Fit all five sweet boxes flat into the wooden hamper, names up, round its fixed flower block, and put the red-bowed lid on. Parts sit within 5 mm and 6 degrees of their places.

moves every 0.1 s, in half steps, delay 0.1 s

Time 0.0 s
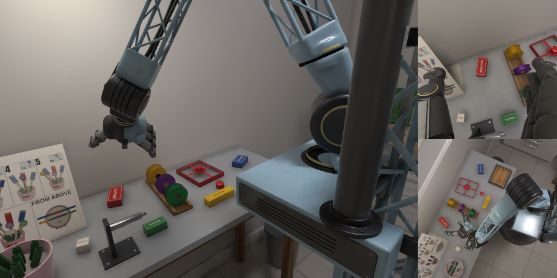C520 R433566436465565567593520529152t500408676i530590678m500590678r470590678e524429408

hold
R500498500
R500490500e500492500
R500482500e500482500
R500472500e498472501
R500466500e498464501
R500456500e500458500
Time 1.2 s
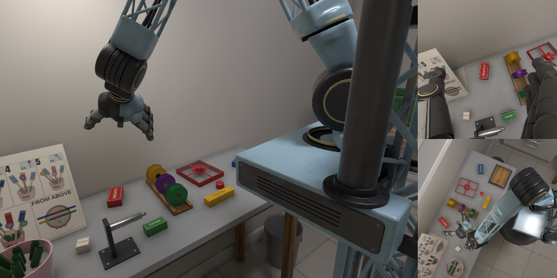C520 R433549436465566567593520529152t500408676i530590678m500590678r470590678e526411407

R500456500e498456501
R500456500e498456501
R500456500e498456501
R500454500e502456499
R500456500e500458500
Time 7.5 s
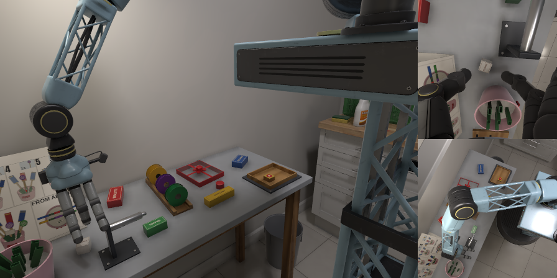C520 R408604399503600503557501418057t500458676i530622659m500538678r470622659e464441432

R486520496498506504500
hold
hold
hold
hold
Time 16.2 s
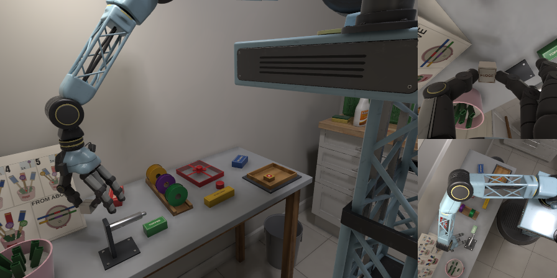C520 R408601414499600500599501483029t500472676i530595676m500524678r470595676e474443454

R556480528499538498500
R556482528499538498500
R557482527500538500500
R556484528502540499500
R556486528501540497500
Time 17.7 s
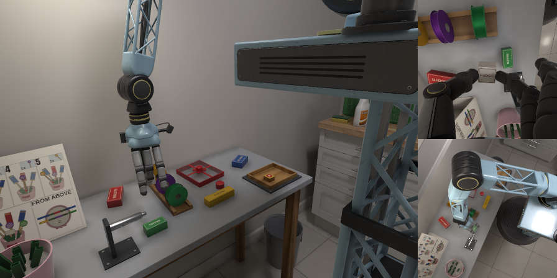C520 R452592435499600500533500406029t500472676i530595676m500524678r470595676e483411448

R556496528499538498500e496478470
R557498527502540499500e493484467
R556500528502540499500e491490468
R557498527502538499500e492490470
R557500527500538500500e493494476
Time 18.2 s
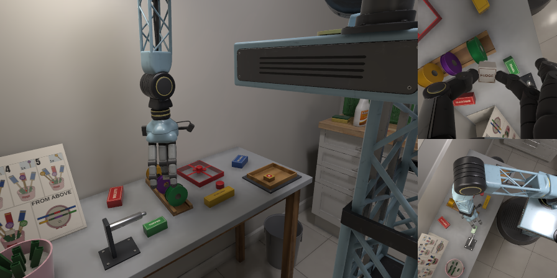C520 R467591442499600500497500400029t500472676i530595676m500524678r470595676e482407439

R556500525500538500500
R556502528502538499500
R556502528501538497500
R556502528500538500500
R558502529500540500500
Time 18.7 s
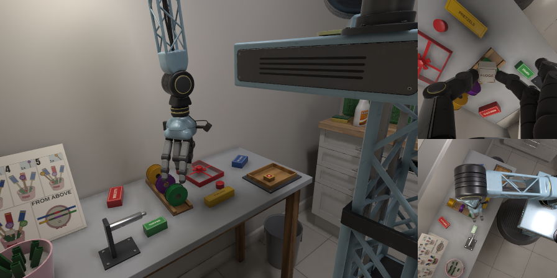C520 R481591449500600500463500407029t500472676i530595676m500524678r470595676e481407437

R557504527500540500500
R556504528500538500500
R557504530500538500500
R556504528500540500500
R556504525499538498500
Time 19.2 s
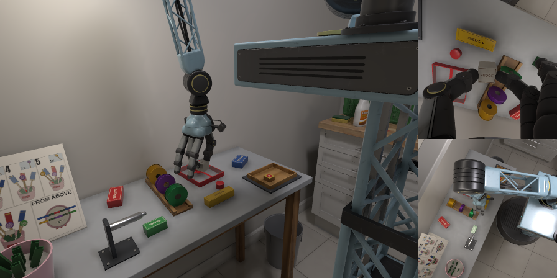C520 R496592456500600501433500426029t500472676i530595676m500524678r470595676e483409444

R556504528500538500500
R557506530500538500500
R557508527500540500500
R557508527500540500500
R557508527500538500500
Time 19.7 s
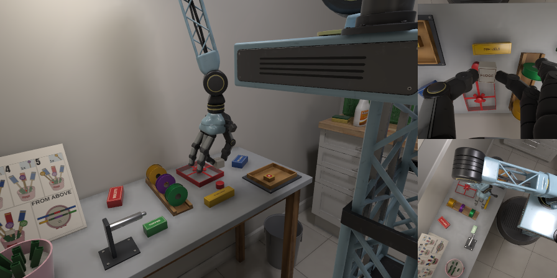C520 R510594463500600500411500454029t500472676i530595676m500524678r470595676e489412456

R556508528500538500500
R556508528499538498500
R556508528500538500500
R557510527500540500500
R557510527500540500500
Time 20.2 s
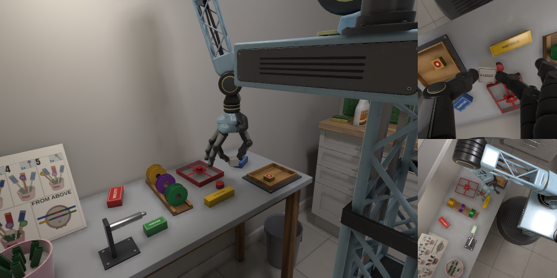C520 R525596470500600500401500487029t500472676i530595676m500524678r470595676e499415471

R556512528500538500500
R556512528500538500500
R556514528500540500500
R556514528500540500500
R557516527500538500500
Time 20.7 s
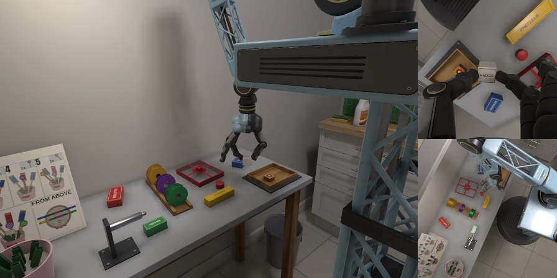C520 R539600477500600500403500523029t500472676i530595676m500524678r470595676e514419486

R557516527500538500500
R557518527500538500500
R556520528500540500500
R556522528500540500500
R556526528500538500500
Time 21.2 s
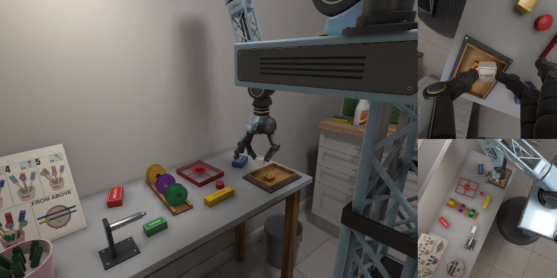C520 R554605484500600500417500556029t500472676i530595676m500524678r470595676e532423498

R556528528500538500500
R555536526500536500500
R548540523500532500500
R534542515500524500500
R519538510500514500500
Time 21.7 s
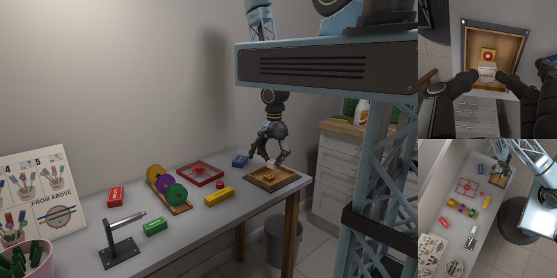C520 R567612490500600500437501578029t500472676i530595676m500524678r470595676e548430506

R509524504
R504508502502502499500
hold
hold
R499504503499500503500
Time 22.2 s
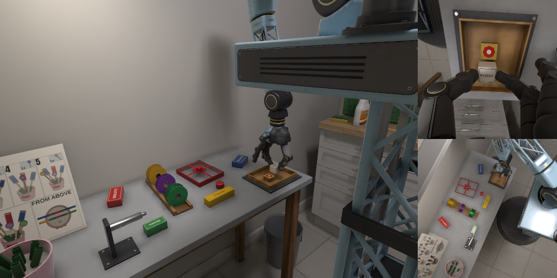C520 R569618491501600500443500582029t500472676i530595676m500524678r470595676e550436509

R500508504
R502508503
hold
R497502499
hold
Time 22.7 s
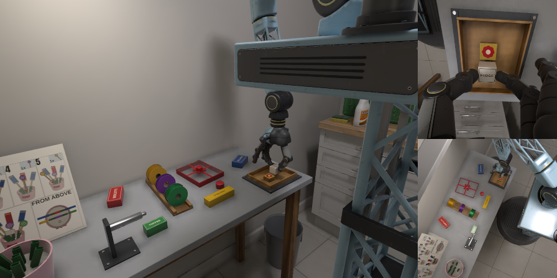C520 R569619492499600500443500582029t500472676i530595676m500524678r470595676e553437510

hold
hold
R500500500
R501504502498500501500
R503510501
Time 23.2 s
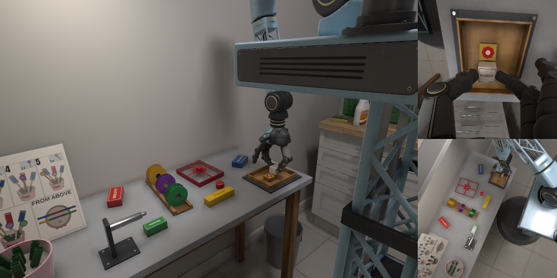C520 R569620492499600499443500582029t500472676i530595676m500524678r470595676e553437510

R503512501498500501500
R500512500
R497510499
R496510498
R496512498
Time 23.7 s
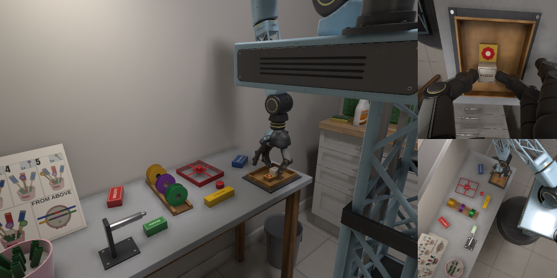C520 R569622492499600498443501582029t500472676i530595676m500524678r470595676e555440511

R499512498
R499510498
R500504500
hold
hold
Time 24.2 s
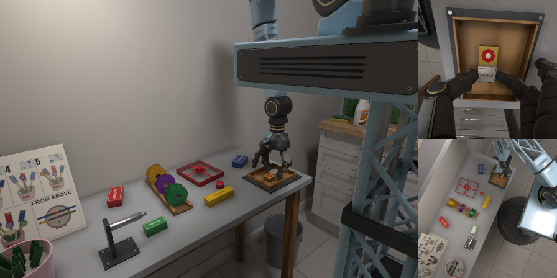C520 R569625492499600498443501582029t500472676i530595676m500524678r470595676e554442511

R500500500t500507498m500490497
Rt500503499m500496499
Rt500499500m500501500
hold
Rt500499500
Rt500499500m500500499
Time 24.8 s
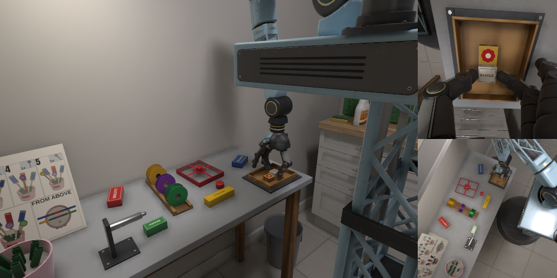C520 R569625492499600498443501582032t500471676i530595676m500526678r470595676e554442511

Rt500497500m500502500
Rt500493500i500507497m500506500r500507497
Ri500517491m500507500r500517491
Rt500496500i500520488m500505500r500517490
Rt500499500i500519487r500516489
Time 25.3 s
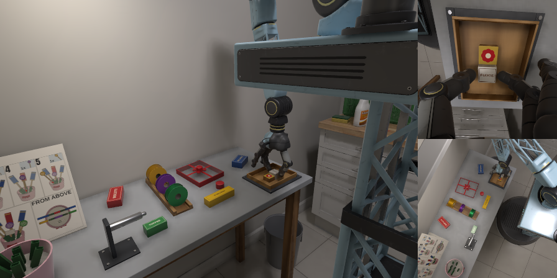C520 R569625492499600498443501582044t500465676i530606671m500532678r470606671e554442511

Ri500512491r500514489
Ri500508493r500511491
Ri500505496r500507494
Rr500504497
R500498500t500499500i500502498m500501500
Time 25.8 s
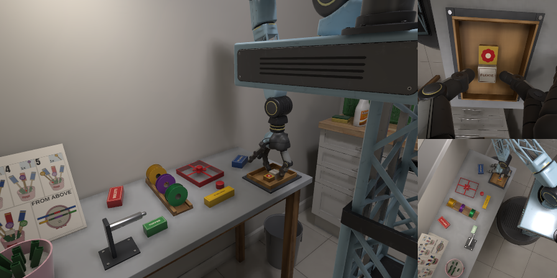C520 R569625492499600498443501582046t500464676i530623658m500533678r470623658e554442511

R500482500t500496500m500505500
R498464501t500492500m500508500
R490460511496508505500t500489500m500511500
R483468522493520511500t500488500m500511500
R481478534490526515500t500488500m500512500
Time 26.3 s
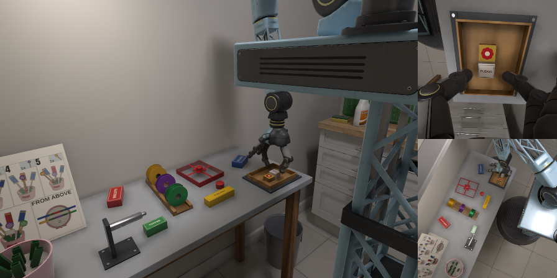C520 R567618493497600497446501584063t500456676i530624657m500542678r470625657e563434510

R477486536491528517500t500488500m500512500
R473490537492528518500t500488500m500512500
R472490535492530521500t500488500m500511500
R474492538493532523500t500489500m500510500
R474494538495532524500
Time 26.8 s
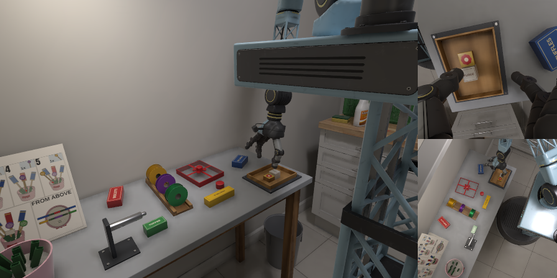C520 R560615502481598492469501595098t500439676i530624657m500560678r470625657e597434510

R469496539495534524500
R468496540496534525500
R470496540498534524500
R470498540501534525500
R467500538502534524500
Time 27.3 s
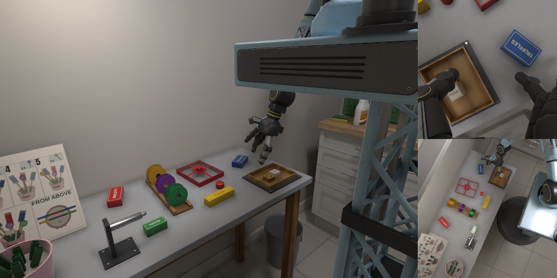C520 R552613513461592498498501600108t500434676i530624657m500565678r470625657e625444505

R467500535502534524500
R468500537504534523500
R468502537505534525500
R467504535507534524500
R471504533508532521500e557578471
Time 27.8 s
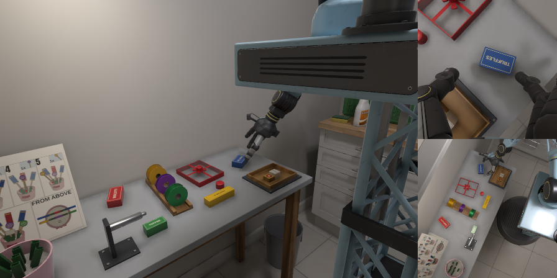C520 R544613523445582515527501596108t500434676i530624657m500565678r470625657e644461498

R473506530508530518500e546568476
R478508522506524515500e531560482
R485508514506516510500
R492506507504508507500
hold
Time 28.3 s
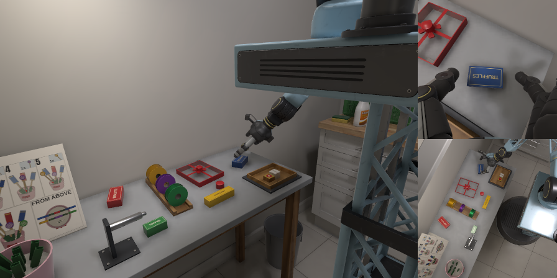C520 R538614530440574531546501589108t500434676i530624657m500565678r470625657e650473494

hold
hold
hold
R499504498t500502500m500499500
R496524498t500505500m500496500
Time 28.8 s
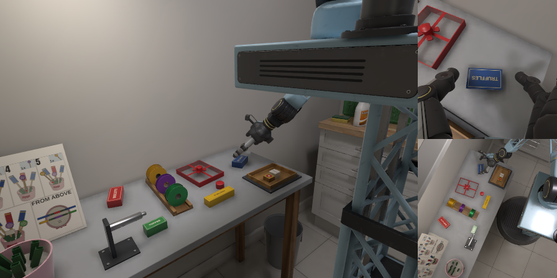C520 R538614530439573532547500589108t500434676i530624657m500565678r470625657e651474494

R495544496t500504500m500497501
R495552496t500506500i500496503m500493501r500496503
R499550498501500497500t500500499i500501500m500498500r500501500
R499536498t500498500i500501499m500498500r500501499
R499524498t500502500i500498502m500494500r500499501
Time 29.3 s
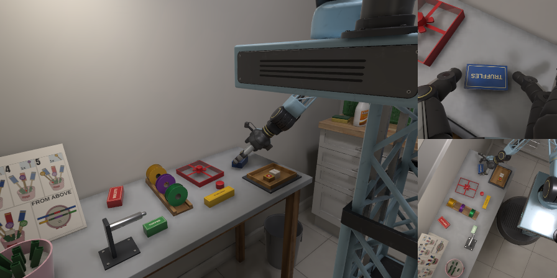C520 R537625529440573531546500589097t500438676i530624658m500559679r470623658e649485494

R500510500500500500500t500501500i500501500m500500499r500501499
Rt500501500
Rm500503500
hold
Rt500501500m500498500
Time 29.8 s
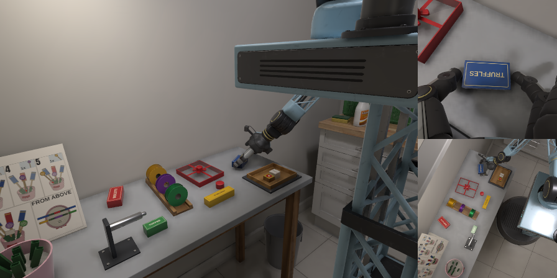C520 R537627529440573531546500589097t500438676i530624657m500559678r470625657e649486494

Rt500505500m500493500
Rt500509500m500490500
Rt500510500m500495500
Rm500495500
Rt500498500i500499501r500499501
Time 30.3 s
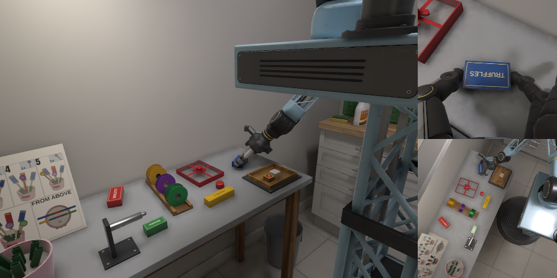C520 R537627529440573531546500589085t500445676i530624657m500553678r470625657e649486494

Rt500499500i500495504m500489499r500496504
Rt500503500i500493506m500485499r500493506
Rt500505500i500492506m500489499r500493506
Rt500510500i500492506m500488499r500492506
Ri500492506r500492506
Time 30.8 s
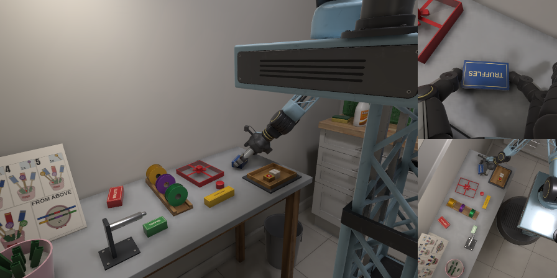C520 R537627529440573531546500589084t500442676i530617663m500549678r470618663e649486494

Ri500492505m500488499r500492506
Ri500492505r500492505
R499496498i500492505r500492505
R501480497i500492505r500492505
R505462497500496500500i500492505r500492505
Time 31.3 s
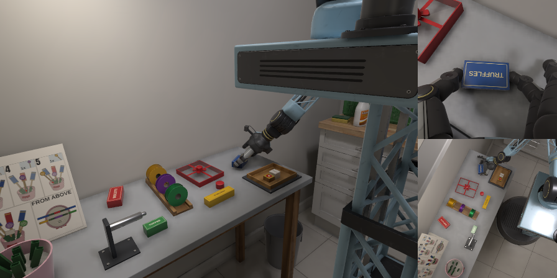C520 R537626529440573531546500589083t500443676i530603672m500550678r470605672e649485494

R520454491500484500500
R534456483500472500500
R544464477500466500500
R545472474498464501500
R547480473498462501500
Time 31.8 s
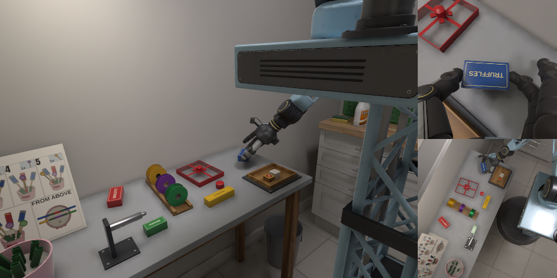C520 R545616524434574517525500597083t500443676i530598676m500550678r470599675e661477486

R547486473498462501500
R548490475500462500500
R545492474500462500500
R546494476498462501500
R547496473498462501500
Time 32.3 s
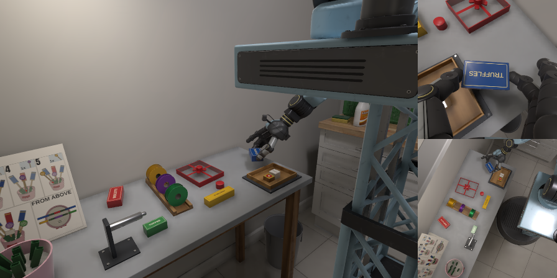C520 R557613517432573494491500600083t500443676i530598676m500550678r470599675e672481475

R545498474498462501500
R545498474499462498500e509512488
R543502475499462498500e502508496
R543504475499464498500e498506501
R541508476497466499500e494508506
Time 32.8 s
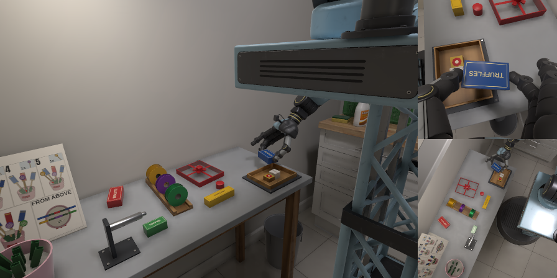C520 R569613509438574472459500591083t500443676i530598676m500550678r470599675e674484471

R535512477497468499500
R527518482500474500500
R518520487500482500500
R509514492
hold
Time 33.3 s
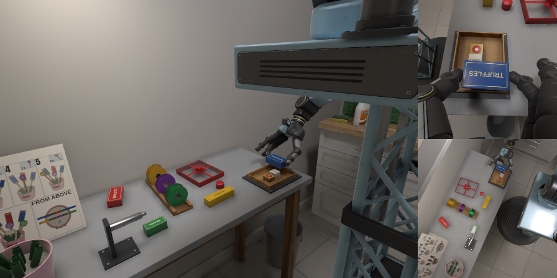C520 R575617505444573461442500582083t500443676i530598676m500550678r470599675e673487473

hold
hold
R501502502502498496500
R501504502503496494500
hold
R500502500
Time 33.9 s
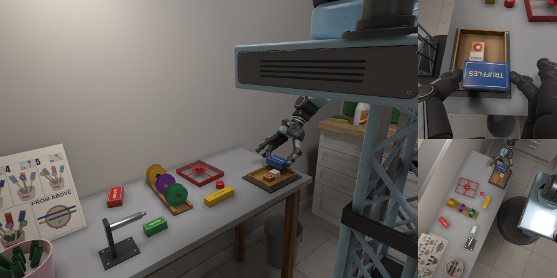C520 R576617505447575461441501581083t500443676i530598676m500550678r470599675e672485474

hold
hold
R498500501
hold
hold
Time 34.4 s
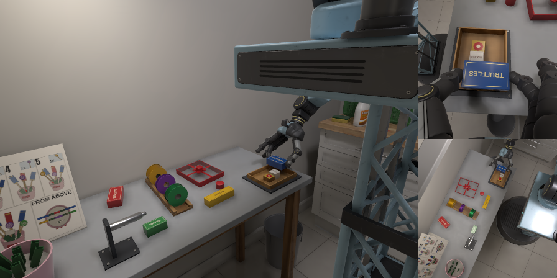C520 R576618505447575461441501581083t500443676i530598676m500550678r470599675e671485475

R500504500
R499508498
R497510499
R497510499
R499510498
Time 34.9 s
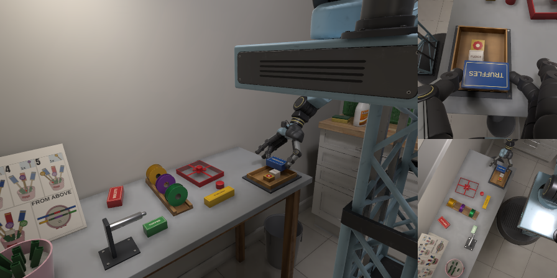C520 R575620505447575461441501581083t500443676i530598676m500550678r470599675e671487475

R499512498
R499512498
R500510500
R501510502
R501510502
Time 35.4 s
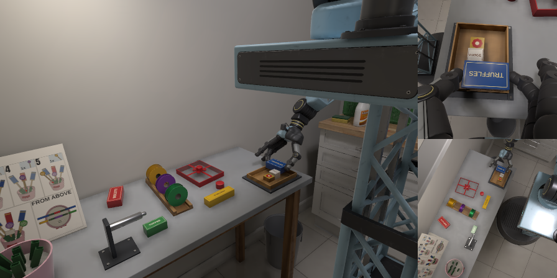C520 R575623505447575461441501581083t500443676i530598676m500550678r470599675e670489476

R499512503
R499510503
hold
R500502500
hold
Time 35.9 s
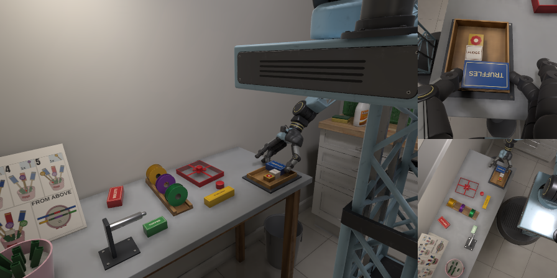C520 R575625506447575461441501581083t500443676i530598676m500550678r470599675e669490476

hold
Rt500506500m500491500
Rt500502500m500497500
Rt500499500m500501500
hold
Rt500499500
Rt500499500m500501500
Rt500496500m500503500
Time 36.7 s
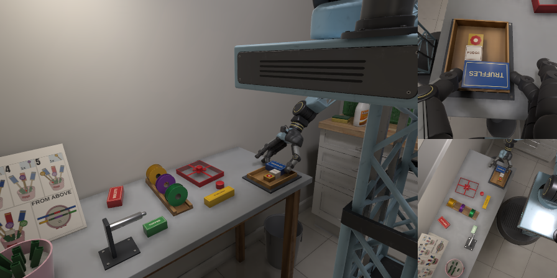C520 R575625506447575461441501581086t500442676i530598676m500552678r470599675e669490476

Rt500491500i500510494m500509500r500510494
Ri500515491m500509500r500515491
Rt500496500i500516490m500506500r500515490
Rt500501500i500515490m500502500r500512491
Rt500504500i500512491r500510492
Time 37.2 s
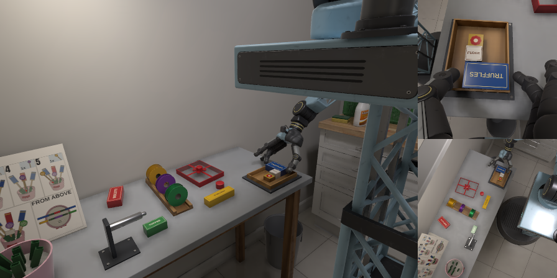C520 R575625506447575461441501581103t500434676i530613666m500561678r470613666e669490476

Rt500503500i500508493r500509492
R500494500t500497500i500505496m500504500r500506495
R500476500t500492500m500508500e509486492
R495462496502504499500t500489500m500511500
R481464483507512492500t500487500i500501499m500511500
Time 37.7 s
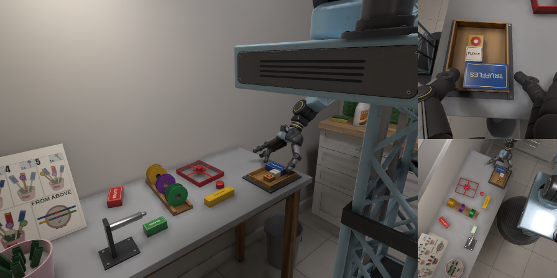C520 R575622506447576461441501581111t500432677i530623658m500566678r470624657e671487475

R465472472510522485500t500488499m500511499
R453480463511528482500t500489500m500511500
R452484461511530482500t500494500m500508500
R458488467508528486500t500495500e437414555
R466492474506522490500e433428553
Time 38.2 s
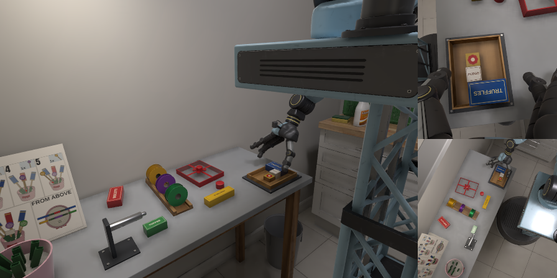C520 R565616498452585478460501592142t500417676i530623659m500583678r470624657e661464485

R469494474504520491500e416434558
R470494476504518491500
R467496475500518493500
R471494478500516493500
R475496477501516495500
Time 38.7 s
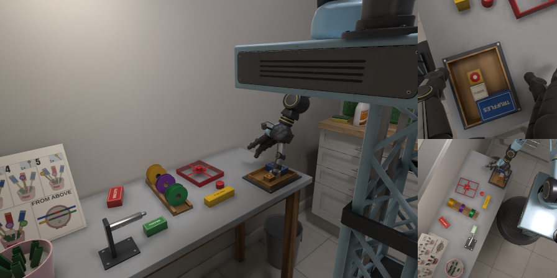C520 R557615492455589489478501598145t500415676i530623659m500583678r470624657e634448501

R468496477501520495500e376464545
R460496470500526493500e379476538
R453496463500530493500e383488534
R448496459501534495500e393500527
R443496454501536497500
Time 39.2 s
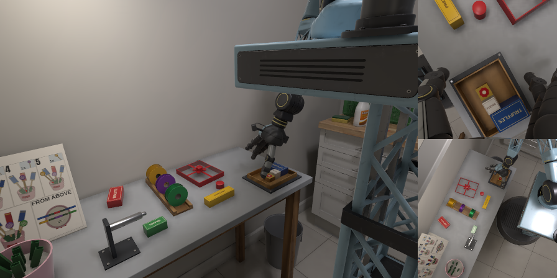C520 R548614485459591500500501600145t500415676i530623659m500583678r470624657e605443511

R442498453500538500500
R441498451502538503500
R441500451502538508500
R443498454503536510500
R445500453505536513500
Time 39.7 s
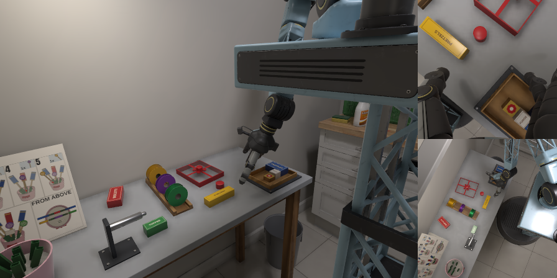C520 R533613473459590515534500594145t500415676i530623659m500583678r470624657e591454515

R445500453508536514500
R449502456510534517500
R450502458513532518500e497626502
R450504458514532520500e461628497
R450504458516532519500e419624492
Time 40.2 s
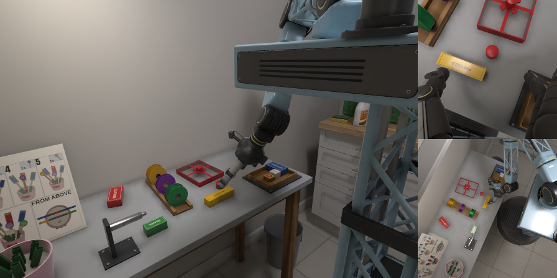C520 R520613463456583535561500579145t500415676i530623659m500583678r470624657e587483516

R452504461517530518500e425626483
R459506466516526516500
R472506475515520514500
R480508482512514509500
R487506489507508505500
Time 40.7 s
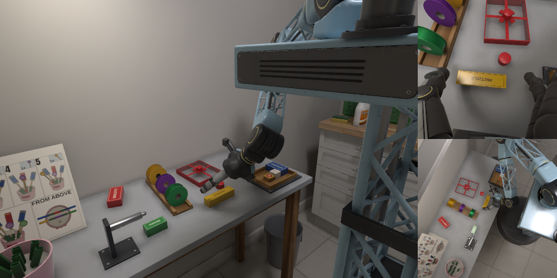C520 R510614455456571555578500563145t500415676i530623659m500583678r470624657e576510511

hold
hold
R501500502
R498504501t500502500m500499500
R500522500t500505500m500496500e476502498
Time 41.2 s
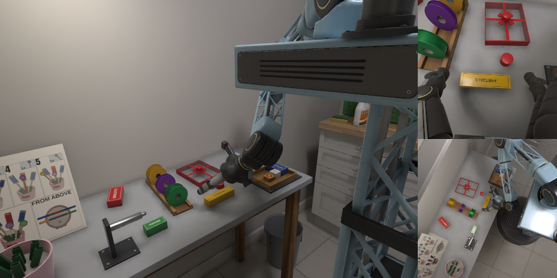C520 R509615454456570557579500561145t500415676i530623659m500583678r470624657e575513510

R502540499m500496500e466510494
R501550497t500502500m500499500e456514491
R501548497498500501500t500501500i500501499m500496501r500499501e448510491
R502536499t500498500i500502498m500499500r500501499e459506494
R498522501500500500500m500501500
